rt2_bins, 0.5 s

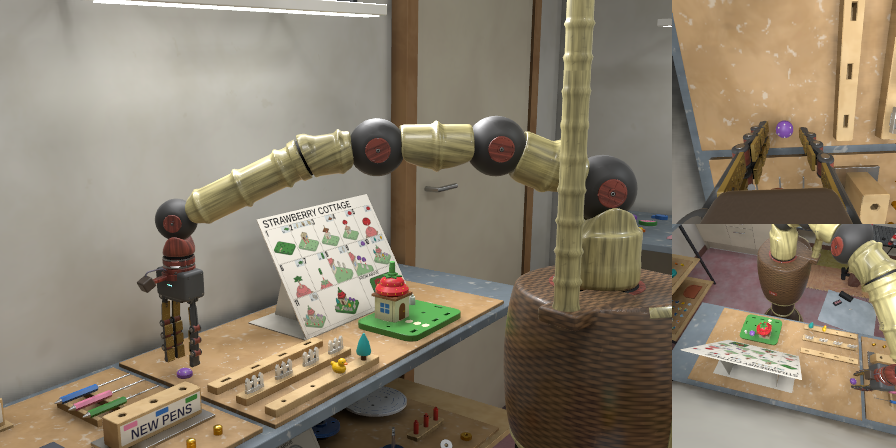R 561 645 59, 0 0 -100, -98 -21 0, 48. Base. Camera -771 1320 645, 76 -61 -21, -63 -78 -1

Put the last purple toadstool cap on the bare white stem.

0 127 130 118 128 128 128 162 128 128 128
